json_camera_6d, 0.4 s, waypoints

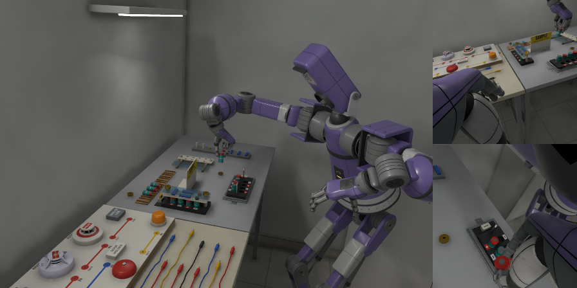R 22 46 1586, -23 89 40, 94 9 33, 7, tips 16 32 124, 16 63 125, 7 45 63, -10 43 56. L 350 182 1061, 6 71 70, 97 14 -22, 96, tips 15 12 123, 21 -106 124, 4 -106 125, -13 -107 122. Base. Camera 1582, 5 -94 -35
{"right": {"position": [0.022, 0.046, 1.586], "rotation": [-0.255, -0.453, 0.854, 0.940, 0.093, 0.330], "gripper": 0.007, "thumb": [0.016, 0.032, 0.124], "index": [0.016, 0.063, 0.125], "middle": [0.007, 0.045, 0.063], "ring": [-0.010, 0.043, 0.056]}, "left": {"position": [0.350, 0.182, 1.061], "rotation": [0.250, -0.688, 0.681, 0.967, 0.136, -0.217], "gripper": 0.096, "thumb": [0.015, 0.012, 0.123], "index": [0.021, -0.106, 0.124], "middle": [0.004, -0.106, 0.125], "ring": [-0.013, -0.107, 0.122]}, "base": [0.000, 0.000, 0.000]}

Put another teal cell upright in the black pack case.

{"right": {"position": [0.086, 0.091, 1.561], "rotation": [-0.636, -0.614, 0.467, 0.623, -0.052, 0.780], "gripper": 0.000, "thumb": [0.017, 0.049, 0.118], "index": [0.018, 0.046, 0.119], "middle": [0.007, 0.044, 0.063], "ring": [-0.010, 0.043, 0.056]}, "left": {"position": [0.350, 0.182, 1.061], "rotation": [0.249, -0.689, 0.681, 0.967, 0.135, -0.217], "gripper": 0.096, "thumb": [0.015, 0.012, 0.123], "index": [0.021, -0.106, 0.124], "middle": [0.004, -0.106, 0.125], "ring": [-0.013, -0.107, 0.122]}, "base": [0.000, 0.000, 0.000]}
